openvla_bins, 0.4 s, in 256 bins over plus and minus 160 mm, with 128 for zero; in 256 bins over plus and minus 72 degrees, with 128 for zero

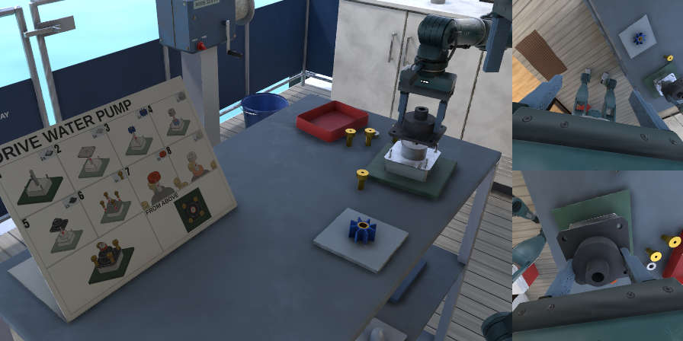R 373 -111 1157, 0 85 53, -84 -29 45, 72. L 333 -117 651, -1 85 53, -9 -53 85, 110. Base. Camera 1510, 1 -85 -53

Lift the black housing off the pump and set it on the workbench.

104 98 117 128 128 128 143 128 128 128 128 128 128 255 128 128 128
